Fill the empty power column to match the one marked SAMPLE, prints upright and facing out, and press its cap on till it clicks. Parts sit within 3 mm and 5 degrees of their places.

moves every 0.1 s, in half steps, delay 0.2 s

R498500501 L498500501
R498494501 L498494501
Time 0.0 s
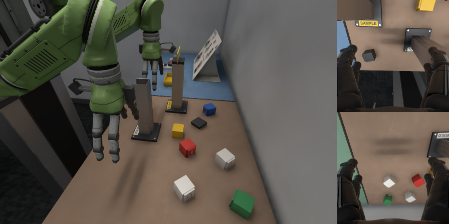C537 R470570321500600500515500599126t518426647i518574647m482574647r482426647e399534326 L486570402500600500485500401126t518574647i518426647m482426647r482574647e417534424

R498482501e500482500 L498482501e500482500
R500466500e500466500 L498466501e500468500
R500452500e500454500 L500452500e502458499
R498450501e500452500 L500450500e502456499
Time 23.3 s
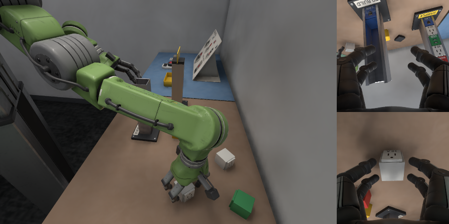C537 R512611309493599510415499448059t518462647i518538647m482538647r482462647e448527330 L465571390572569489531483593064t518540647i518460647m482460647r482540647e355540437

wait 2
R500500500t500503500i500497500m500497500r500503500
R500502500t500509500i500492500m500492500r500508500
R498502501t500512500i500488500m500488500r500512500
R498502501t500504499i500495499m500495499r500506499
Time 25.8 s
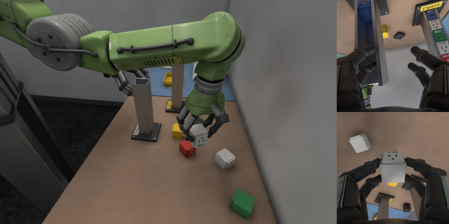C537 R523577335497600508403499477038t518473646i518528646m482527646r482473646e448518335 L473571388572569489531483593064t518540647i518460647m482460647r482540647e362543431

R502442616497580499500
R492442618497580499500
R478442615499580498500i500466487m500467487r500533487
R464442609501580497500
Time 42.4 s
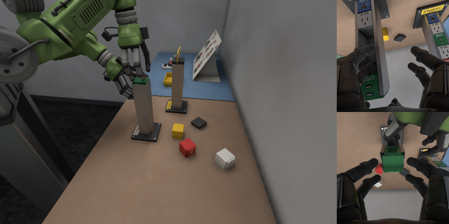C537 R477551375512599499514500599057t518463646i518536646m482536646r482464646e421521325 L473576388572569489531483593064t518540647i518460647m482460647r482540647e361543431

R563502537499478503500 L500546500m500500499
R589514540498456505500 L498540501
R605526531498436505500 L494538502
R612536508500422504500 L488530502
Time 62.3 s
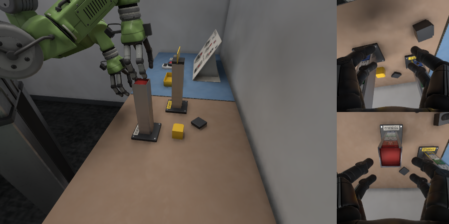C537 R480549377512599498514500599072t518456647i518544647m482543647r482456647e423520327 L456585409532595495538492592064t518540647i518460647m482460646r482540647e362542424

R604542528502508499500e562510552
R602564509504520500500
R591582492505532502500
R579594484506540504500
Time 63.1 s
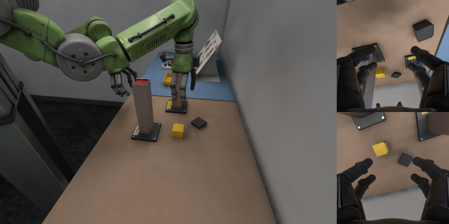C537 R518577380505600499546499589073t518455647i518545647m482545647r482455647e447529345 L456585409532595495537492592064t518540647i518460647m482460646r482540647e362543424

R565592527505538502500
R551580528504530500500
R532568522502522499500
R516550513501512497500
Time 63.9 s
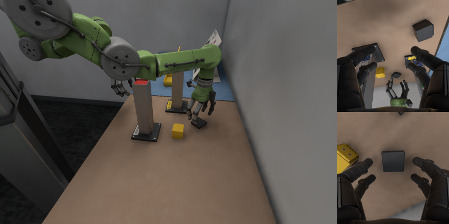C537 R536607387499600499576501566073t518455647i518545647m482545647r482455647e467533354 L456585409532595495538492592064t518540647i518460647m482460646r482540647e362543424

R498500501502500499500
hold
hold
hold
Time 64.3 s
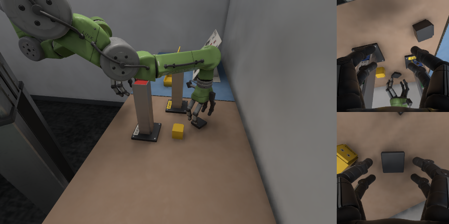C537 R536608387500600500576500566073t518455647i518545647m482545647r482455647e467533354 L456585409532595495538492592064t518540647i518460647m482460646r482540647e362543424

hold
hold
R497496499
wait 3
R498510501t500502500i500497500m500496500r500503500
R501520502500498500500t500507499i500491499m500490499r500509499
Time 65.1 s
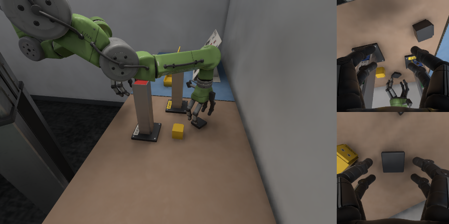C537 R536607387500600500576500566073t518455647i518545647m482545647r482455647e467533354 L456585409532595495538492592064t518540647i518460647m482460646r482540647e362543424

R500528500t500502500i500497500m500497500r500503500
R497534499t500499500i500502500m500503500r500498500
R498530501
R497520499t500498500
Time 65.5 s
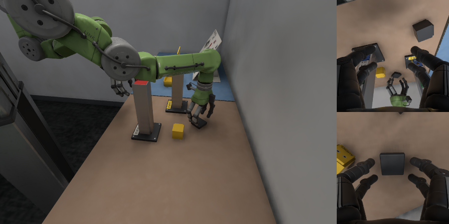C537 R536611387500600500575500566063t518460646i518539646m482539646r482461646e468533354 L456585409532595495538492592064t518540647i518460647m482460646r482540647e362543424

R497508499
R497502499
hold
hold
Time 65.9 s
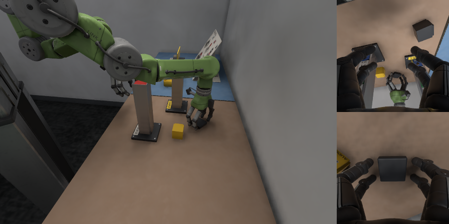C537 R536616387500600500575500566070t518457646i518543647m482543646r482457647e469534355 L456585409532595495538492592064t518540647i518460647m482460646r482540647e362543424

Rt500503500i500497500m500497500r500503500
R498502501t500509500i500492500m500491500r500508500
Rt500512500i500488500m500488500r500512500
R499502498t500512500i500488500m500488500r500512500
Rt500504499i500494499m500494499r500506499
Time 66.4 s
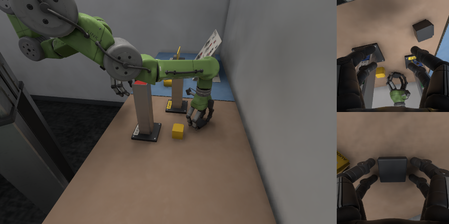C537 R536617387500600500575500566060t518463647i518538647m482538646r482462647e469534355 L456585409532595495538492592064t518540647i518460647m482460646r482540647e362543424

R497502499t500514496i500478494m500479495r500521494
Rt500527490i500461484m500462485r500538485
Rt500534486i500453477m500453478r500547478
Rt500533487i500453478m500454479r500546479
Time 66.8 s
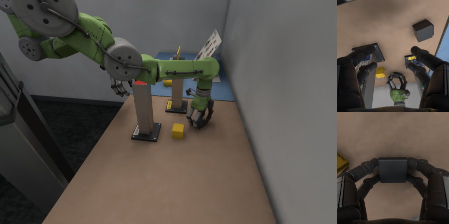C537 R536617387500600500575500566049t518468646i518533646m482532646r482468646e469534355 L456585409532595495538492592064t518540647i518460647m482460646r482540647e362543424

Rr500545479
R497496499
R499482498
R500462500
R499434498500494500500
R499408492500488500500
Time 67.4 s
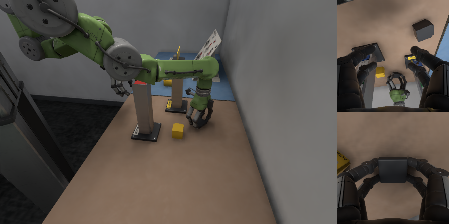C537 R536616387500600500575500566047t518469646i518532646m482532646r482469646e468534354 L456586409532595495538492592064t518540647i518460647m482460646r482540647e362543424

R498388484500480500500
R494378477498474501500
R483376477498470501500
R468378482499468503500
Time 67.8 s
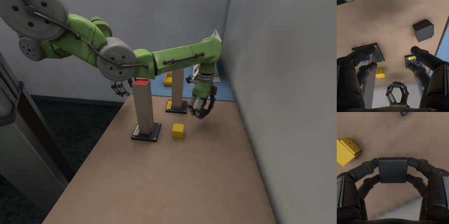C537 R536598385501600501569499572047t518469646i518532646m482532646r482469646e465533352 L456585409531595495538492592064t518540647i518460647m482460646r482540647e362543424

R447386496499466503500e472458493 Le500502500
R427398510499466503500
R408410517497468503500
R396424517497468503500e436444483 Le502502499
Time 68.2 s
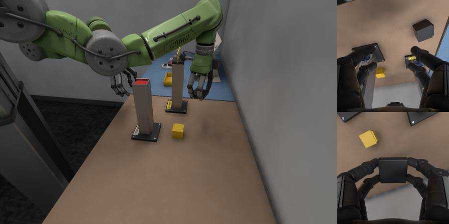C537 R529572382501600501550499586047t518469646i518532646m482532646r482469646e460527350 L456586409532595495538492592064t518540647i518460647m482460646r482540647e362543424

R387436512499468503500e462462489 Le500494500
R381448501499468503500
R383468488501474502500
R385482472499480503500e413466438 Le500502500
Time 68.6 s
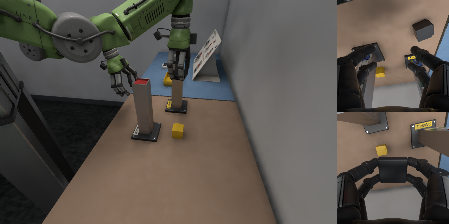C537 R508555385501600500528500596047t518469646i518532646m482532646r482469646e447519346 L456585409532595495538492592064t518540647i518460647m482460646r482540647e362543424

R401494462
R423504460499496503500
R450510467
R471510479
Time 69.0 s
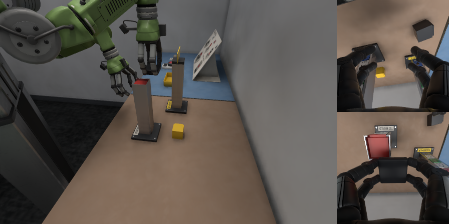C537 R484550380502600501514499599047t518469646i518532646m482532646r482469646e429515334 L456585409532595495538492592064t518540647i518460647m482460646r482540647e362543424

R487508488
hold
R498502501499500503500
R498500501
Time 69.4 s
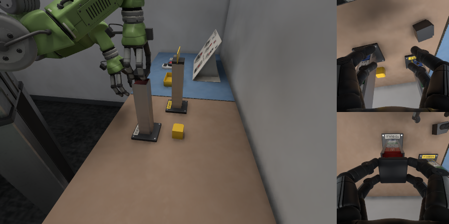C537 R477552375501600500514499599047t518469646i518532646m482532646r482469646e422516328 L456585409532595495538492592064t518540647i518460647m482460646r482540647e362543424

hold
hold
R497504499
R497508499
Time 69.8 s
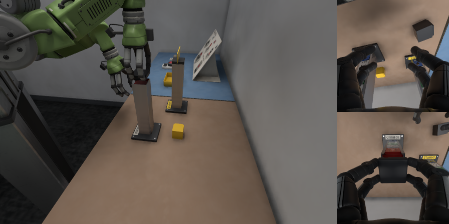C537 R477552375500600500514500599047t518469646i518532646m482532646r482469646e422516328 L456585409532595495538492592064t518540647i518460647m482460646r482540647e362543424

R498510501
R498510501
R498510501
R498510501
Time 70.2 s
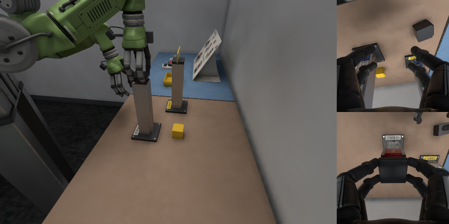C537 R477554375500600500514500599047t518469646i518532646m482532646r482469646e422517328 L456585409532595495538492592064t518540647i518460647m482460646r482540647e362543424

R500510500
R499508498
R497508499
R498510501
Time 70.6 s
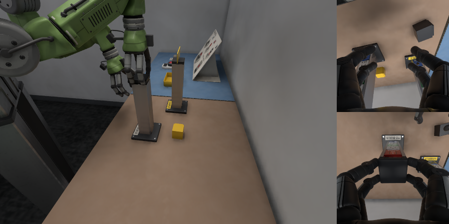C537 R477556375500600500513500599047t518469646i518532646m482532646r482469646e422519328 L456585409532595495538492592064t518540647i518460647m482460646r482540647e362543424

R498510501
R499514498
R499518498
R497518499
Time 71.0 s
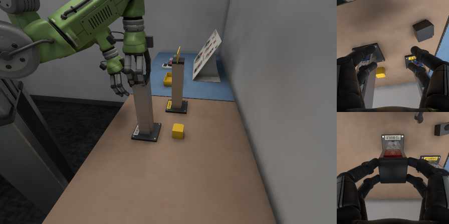C537 R477557375500600500514500599047t518469646i518532646m482532646r482469646e422520328 L456585409532595495538492592064t518540647i518460647m482460646r482540647e362543424

R497520499
R503500501500500500500
R500500500
R500502500500500500500
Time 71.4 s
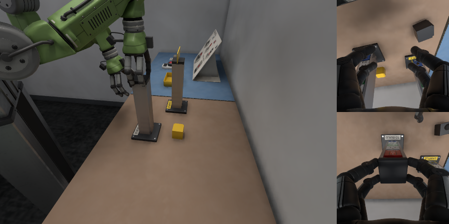C537 R477557375501600500514500599047t518469645i518532646m482532646r482469646e422520328 L455585409532595495538492592064t518540647i518460647m482460646r482540647e362543424

hold
hold
hold
R498500501
R498498501
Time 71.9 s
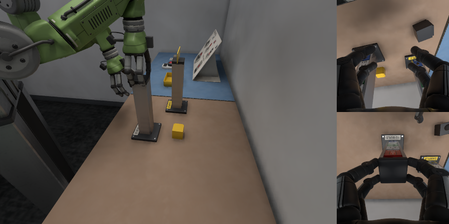C537 R477557375500600500514500599047t518469645i518532646m482532646r482469646e422520328 L456585409532595495538492592064t518540647i518460647m482460646r482540647e362543424

hold
R498496501
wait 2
Rt500517496i500475493m500475493r500525493
R498494501t500501500i500499500m500499500r500501500
Rt500499500i500501500m500501500r500499500
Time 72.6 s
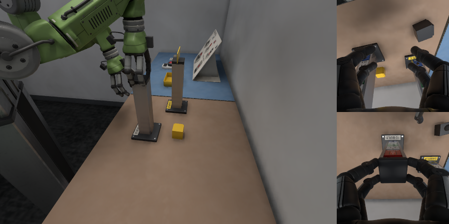C537 R477557375500600500514500599047t518469645i518532646m482532646r482469646e422520328 L456585409532595495538492592064t518540647i518460647m482460646r482540647e362543424

R498494501t500499500i500501500m500501500r500499500
R497494499t500499500i500501500m500501500r500499500
R497492499t500498500i500502500m500502500r500499500
R500484500t500491500i500508500m500509500r500492500
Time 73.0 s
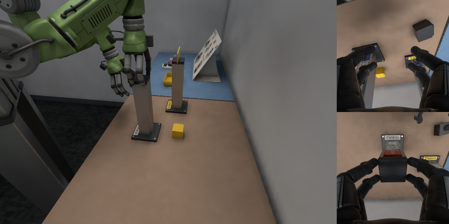C537 R477556375500600500514500599052t518466646i518535646m482534646r482466646e422520328 L456585409532595495538492592064t518540647i518460647m482460646r482540647e362543424

R501476502i500508500r500492500
R505474509i500506500m500506500
R516478520
R542480538503500497500
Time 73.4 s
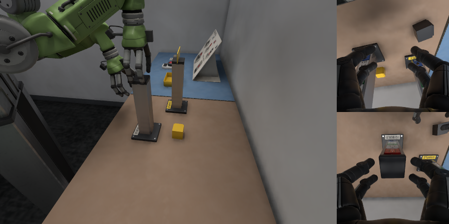C537 R477552376500600500514500599067t518458646i518542646m482542646r482459646e422517328 L456585409532595495538492592064t518540647i518460647m482460646r482540647e362543424

R566480550506500493500
R591482545509500490500
R611486529512500487500
R617492499513500484500e555514533
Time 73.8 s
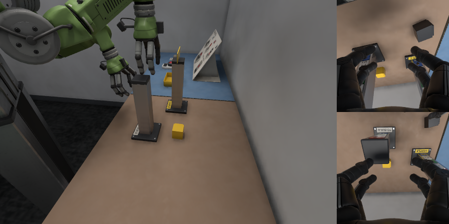C537 R488548384503600503514497599070t518457646i518543646m482543646r482458646e430515335 L456585409532595495537492592064t518540647i518460647m482460646r482540647e362543424

R617496472513500484500e544510516
R610502447513500483500
R601504427513500483500
R589506412513500483500
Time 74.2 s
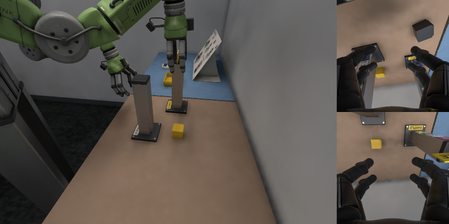C537 R513547383512599512513487598070t518457646i518543646m482543646r482458646e443517343 L456586409532595495538492592064t518540647i518460647m482460646r482540647e362543424

R578510401513500483500
R562514392513502483500
R549514384511502483500
R532514378508500486500
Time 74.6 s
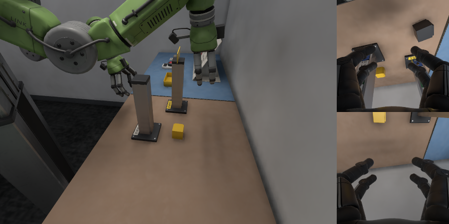C537 R532549364522595521510476597070t518457646i518543646m482543646r482458646e449522340 L456585409532595495538492592064t518540647i518460647m482460646r482540647e362543424

R512514376507500491500
R485512380
R458510387499502496500
R426506410
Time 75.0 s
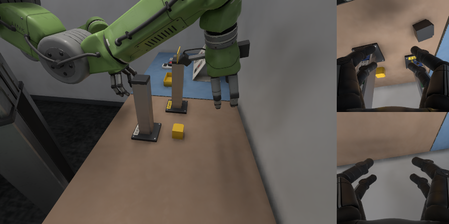C537 R538552338530591528508468595070t518457646i518543646m482543646r482458646e450525334 L456585409532595495538492592064t518540647i518460647m482460646r482540647e362543424

R399504435
R382498464
R374494489499500503500
R371492509
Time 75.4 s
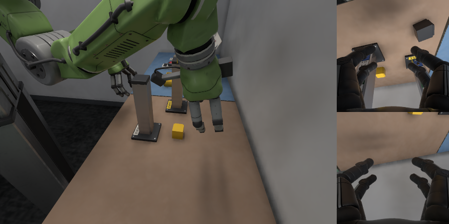C537 R521553320532591527508469595070t518457646i518543646m482543646r482458646e440526334 L456585408531595495538492592064t518540647i518460647m482460646r482540647e362543424

R375492525e411492565 Le500498500
R383490535e419502568 Le500496500
R392490542e428502571 Le500496500
R407492543e439496567 Le500496500
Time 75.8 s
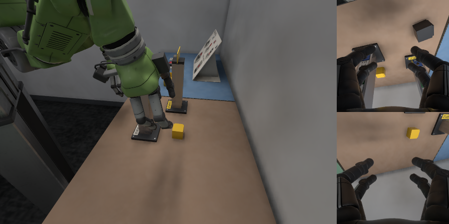C537 R495551323532591527509469595070t518457646i518543646m482543646r482458646e420524346 L456585409532595495538492592064t518540647i518460647m482460646r482540647e362543424

R427492538e452490560 Le500496500
R449494529e467484544
R467498521e479484529
R483500511e488490515
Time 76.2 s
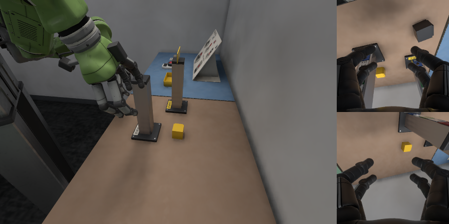C537 R477549331532591526509470595070t518457646i518543646m482543646r482458646e406524361 L456585409532595495538492592064t518540647i518460647m482460646r482540647e362542424

hold
hold
hold
hold
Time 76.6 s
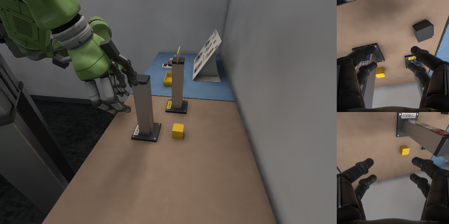C537 R474549333531591527509469595070t518457646i518543646m482543646r482458646e403521365 L456585409532595495538492592064t518540647i518460647m482460646r482540647e362543424

hold
R500502500
hold
hold
hold
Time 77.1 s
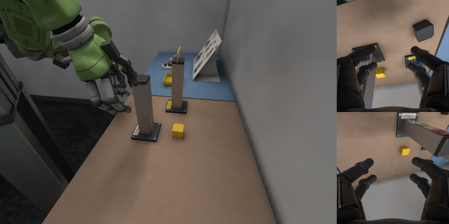C537 R474549333530591527509469595070t518457646i518543646m482543646r482458646e403522365 L456585409532595495538492592064t518540647i518460647m482460646r482540647e362543424

hold
hold
hold
hold
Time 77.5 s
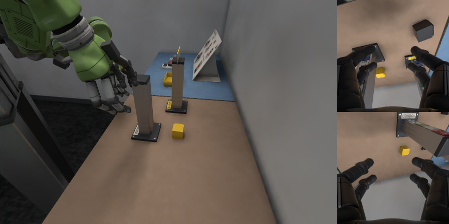C537 R474549333530591527509469595070t518457646i518543646m482543646r482458646e403522365 L456585409532595495538492592064t518540647i518460647m482460646r482540647e362543424

hold
hold
hold
hold
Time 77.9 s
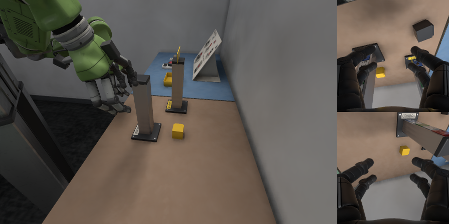C537 R474549333530591527509469595070t518457646i518543646m482543646r482458646e403522365 L456585409532595495538492592064t518540647i518460647m482460646r482540647e362543424

done
